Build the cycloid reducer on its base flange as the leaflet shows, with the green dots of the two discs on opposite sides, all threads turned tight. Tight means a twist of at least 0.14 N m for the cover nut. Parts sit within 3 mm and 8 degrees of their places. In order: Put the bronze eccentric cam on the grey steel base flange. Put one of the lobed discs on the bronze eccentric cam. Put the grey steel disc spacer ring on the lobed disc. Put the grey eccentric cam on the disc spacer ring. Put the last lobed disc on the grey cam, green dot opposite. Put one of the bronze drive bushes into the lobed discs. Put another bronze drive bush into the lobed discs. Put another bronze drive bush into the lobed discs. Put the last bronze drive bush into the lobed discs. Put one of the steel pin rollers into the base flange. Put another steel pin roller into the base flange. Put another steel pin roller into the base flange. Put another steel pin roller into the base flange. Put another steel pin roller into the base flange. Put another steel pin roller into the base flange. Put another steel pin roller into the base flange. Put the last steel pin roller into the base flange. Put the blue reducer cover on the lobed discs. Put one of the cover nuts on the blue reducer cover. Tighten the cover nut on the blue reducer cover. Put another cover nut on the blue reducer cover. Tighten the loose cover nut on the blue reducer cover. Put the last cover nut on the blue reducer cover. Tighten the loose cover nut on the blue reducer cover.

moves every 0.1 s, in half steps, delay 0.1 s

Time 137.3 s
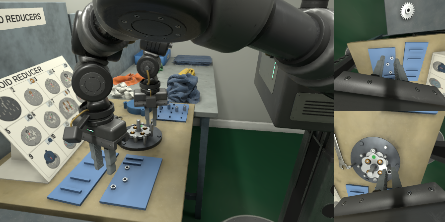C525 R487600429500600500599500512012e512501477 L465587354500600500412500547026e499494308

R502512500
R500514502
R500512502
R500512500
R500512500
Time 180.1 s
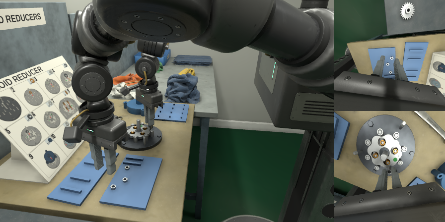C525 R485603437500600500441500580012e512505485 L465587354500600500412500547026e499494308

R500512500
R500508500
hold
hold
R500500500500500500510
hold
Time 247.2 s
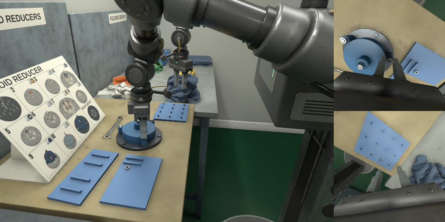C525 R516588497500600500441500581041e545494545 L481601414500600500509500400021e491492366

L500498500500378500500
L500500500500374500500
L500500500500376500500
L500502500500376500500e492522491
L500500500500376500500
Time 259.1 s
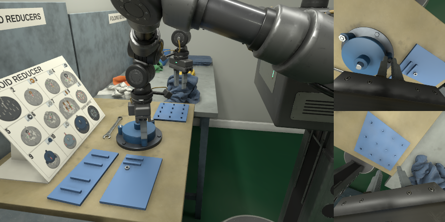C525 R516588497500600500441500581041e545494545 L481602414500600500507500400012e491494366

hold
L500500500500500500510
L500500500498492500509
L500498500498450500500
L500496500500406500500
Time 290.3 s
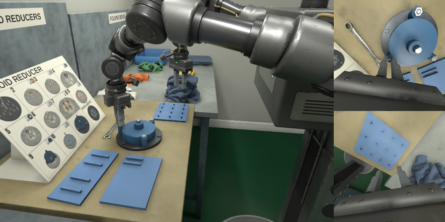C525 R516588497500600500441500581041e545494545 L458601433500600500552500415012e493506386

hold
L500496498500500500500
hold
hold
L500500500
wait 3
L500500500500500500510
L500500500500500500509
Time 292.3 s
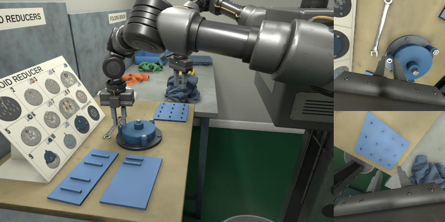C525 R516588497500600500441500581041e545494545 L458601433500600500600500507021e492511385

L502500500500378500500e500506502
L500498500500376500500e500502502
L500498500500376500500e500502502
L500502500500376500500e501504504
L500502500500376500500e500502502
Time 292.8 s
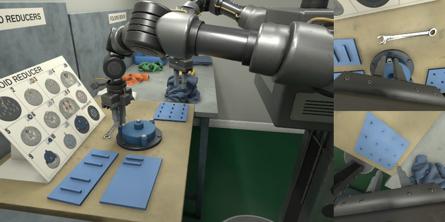C525 R516588497500600500441500581041e545494545 L458601433500600500540500592021e491514384

L500500500500376500500e500498500
L502500500500374500500e500500500
L502500500500376500500e500502500
L500500500500376500500e500500500
L500500500500376500500e500500500
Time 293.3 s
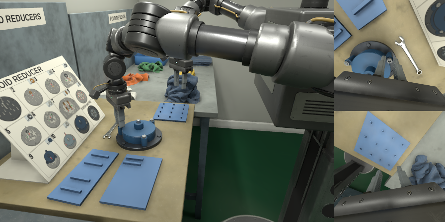C525 R516588497500600500441500581041e545494545 L458602433500600500437500578021e491514385

L500500500500376500500e500500500
L502500500500376500500e500502500
L500500498500376500500e500500500
L500500500500376500500e500502500
L500500500500376500500e500502500
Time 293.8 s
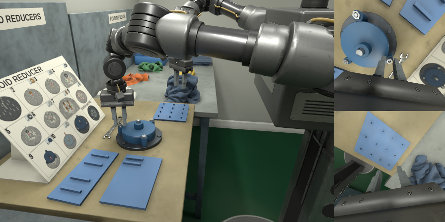C525 R516588497500600500441500581041e545494545 L458602433500600500402500481021e491515384

L502502500500376500500e500500500
L500500500500394500479
L500500500500436500500
hold
hold
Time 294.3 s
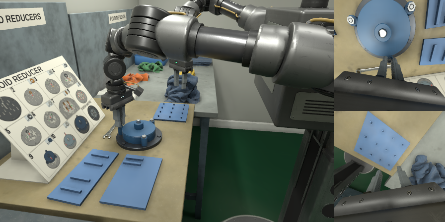C525 R516588497500600500441500581041e545494545 L458602433500600500447500415013e491516384

hold
hold
L500500498500548500500e502484502
L500502500500598500500
L500502500500622500500
L500502498500626500500
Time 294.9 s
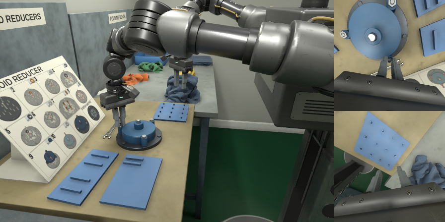C525 R516588497500600500441500581041e545494545 L458602433500600500417500444012e491513385

L500502498500626500500
L500502498500626500500e505484505
L500502498500622500500e503494504
L500502498500622500500e500500502
L500502498500622502500e500498502
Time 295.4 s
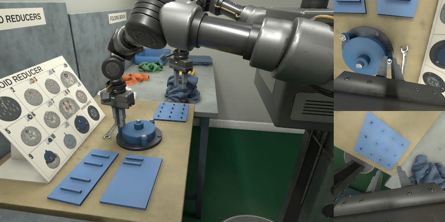C525 R516588497500600500441500581041e545494545 L458602433501600500413501549012e493509386

L500502498500626502500e500498500
L500502498500624500500e500502500
L500502498500624500500e500500502
L500502498500624500500e500500498
L500502498500624500500e500500500
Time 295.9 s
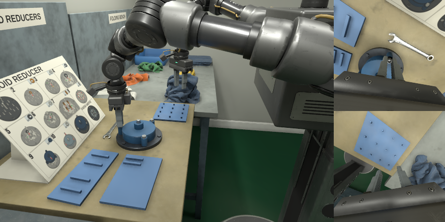C525 R516588497500600500441500581041e545494545 L458602433500600500503500600012e493508386

L500502498500624500500e500500500
L500502500500626500500e500502498
L500502500500626500500e497506495
L500502500500624500500e497506495
L500502500500624500500e500500498
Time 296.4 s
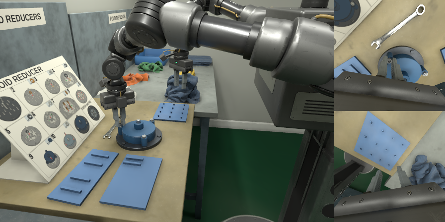C525 R516587497500600500441500581041e545494545 L458602433500600500590500543012e493508386

L500502500500624500500e499500496
L500502500500624500500e500500498
L500502500500624500500e500500498
L500502500500626500500
L500502500500616500500
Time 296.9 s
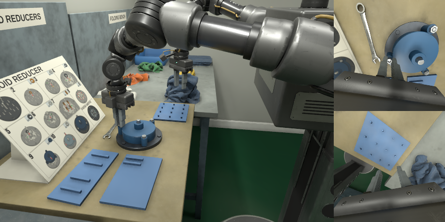C525 R516588497500600500441500581041e545494545 L458602433500600500580500440012e493508386

L500502500500576500500
hold
L500502500500506500500
hold
hold
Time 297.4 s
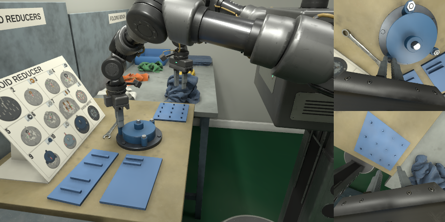C525 R516588497500600500441500581041e545494545 L458602433500600500545500411012e494505387

L500502500500498500510
L500502500500498500509
hold
hold
L500496500500474500500
L500494500500428500500
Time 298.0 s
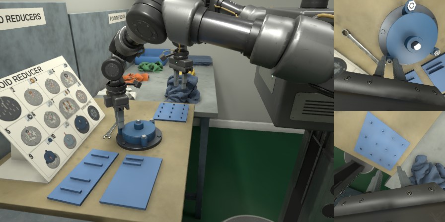C525 R516588497500600500441500581041e545494545 L458603433500600500546500411021e494506387

L500496500500392500500
L500498498500376500500
L500500498500374500500
L500500500500376500500
L502500500500376500500
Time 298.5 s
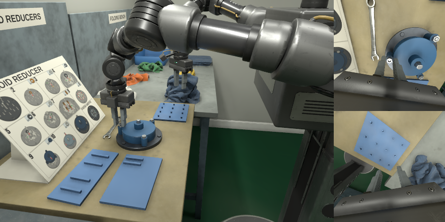C525 R516588497500600500441500581041e545494545 L458602433500600500597500477021e492511385

L502500500500376500500e498516498
L500500500500378500500e500504502
L500498500500376500500e500500502
L500498500500376500500e500498500
L500500500500376500500e500500500
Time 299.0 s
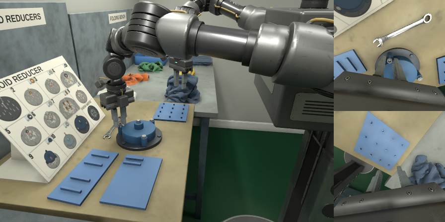C525 R516588497500600500441500581041e545494545 L458602433500600500565500576021e491514384

L500500500500376500500e500502500
L500500500500378500500e500500500
L500500500500376500500e500500500
L502500500498374500500e500500500
L502500500500376500500e500500500
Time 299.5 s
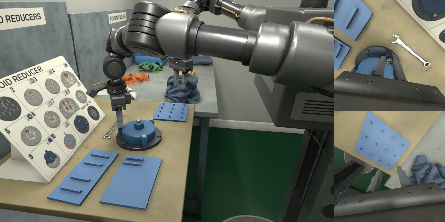C525 R516588497500600500441500581041e545494545 L458602433500600500463500593021e491514384

L500500500500378500500e500500500
L500500498500376500500e500500500
L500500498500376500500e500500500
L500500500500376500500e500500500
L500500500500374500500e500500500
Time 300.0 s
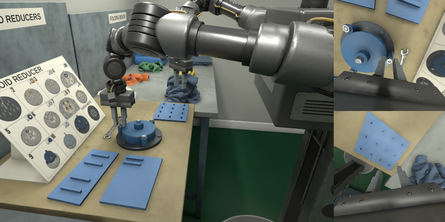C525 R516588497500600500441500581041e545494545 L458602433500600500401500511021e491514384

L500502500500376500500e500504502
L500500500500376500500e500500500
L500500500500402500479
L502500500500448500500
hold
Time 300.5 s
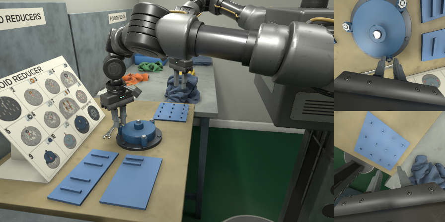C525 R516588497500600500441500581041e545494545 L458602433500600500440500420019e491515385

hold
hold
hold
L502500498500548500500e502484502
L502500500500596500500
L502500498500622500500
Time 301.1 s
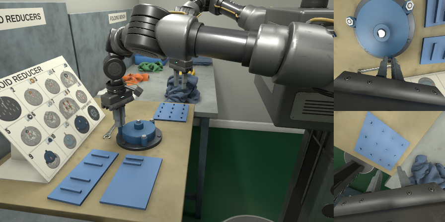C525 R516588497500600500441500581041e545494545 L458602433500600500437500422012e491514384

L500500498500624500500
L500500498500626500500
L500500498500626500500e506484507
L500500498498624500500e503496505
L500500498498624500500e500504502
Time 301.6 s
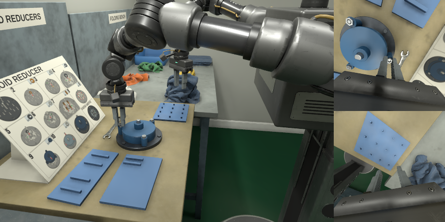C525 R516588497500600500441500581041e545494545 L458602433500600500402500519012e493509386

L500500498500624500500
L500500498500624500500e500500500
L500500498500624500500
L500500498500624500500e500500500
L500500498500624500500e500500498
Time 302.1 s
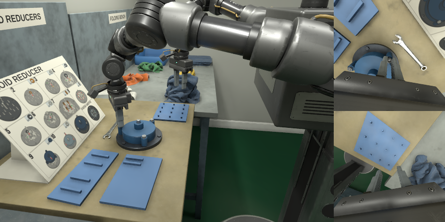C525 R516588497500600500441500581041e545494545 L458602433500600500472500596012e493508386

L500500498500626500500e497506496
L500500498500624500500e500500498
L500500498500626500500e500498498
L500500500500624500500e499500496
L500500500500626500500
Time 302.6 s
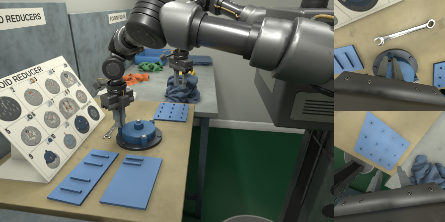C525 R516588497500600500441500581041e545494545 L458602433500600500572500570012e493508386

L500500500500626500500e502494500
L500500500500624500500e499500496
L500500500500622500500e497506496
L500500500500624500500e497504496
L500500500500624500500
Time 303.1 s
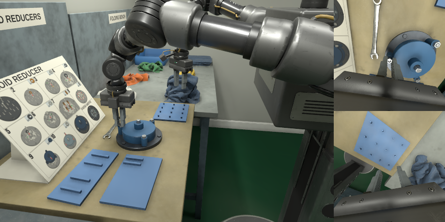C525 R516588497500600500441500581041e545494545 L458602433499600500595500468012e493508386

L500500500500616498500
L500500500500576498500
L500500500500532500500
hold
hold
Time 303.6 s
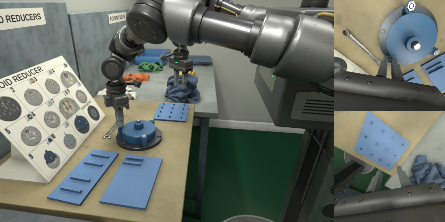C525 R516588497500600500441500581041e545494545 L458602433500600500545500411012e494506387

hold
L500500500500500500510
L500500500500500500509
hold
hold
hold
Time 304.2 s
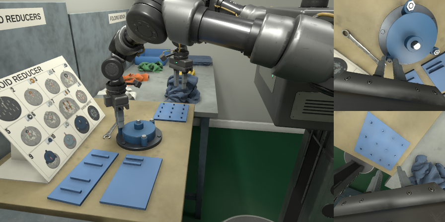C525 R516588497500600500441500581041e545494545 L458602433500600500545500411021e494505387

hold
L502500498500474500500
L502498500500426500500
L500496500500390500500
L500498500500378500500
L500500498500378500500
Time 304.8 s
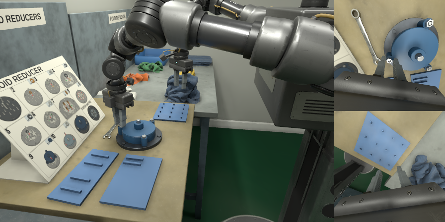C525 R516588497500600500441500581041e545494545 L458602433500600500584500446021e493508386

L500500498500376500500
L500500500500374500500
L500500500500374500500e498518498
L500500500500376500500e500506502
L500498500500376500500e500500500
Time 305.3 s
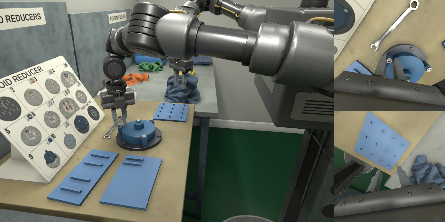C525 R516588497500600500441500581041e545494545 L458602433500600500587500550021e491515384

L500498500500376500500e500498500
L502500500500376500500e500500500
L500500500498374500500e500500500
L500500500498376500500e500500500
L500500500500376500500e500500500
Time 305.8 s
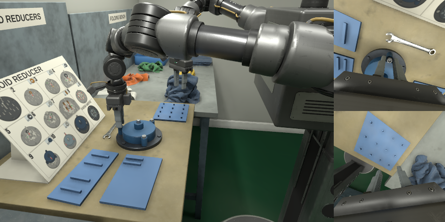C525 R516588497500600500441500581041e545494545 L458602433500600500495500600021e491515384

L500500500500378500500e500496498
L500500500500376500500e500500500
L500500500500374500500e500502500
L500500500500374500500e500500500
L500500498500376500500e500500500
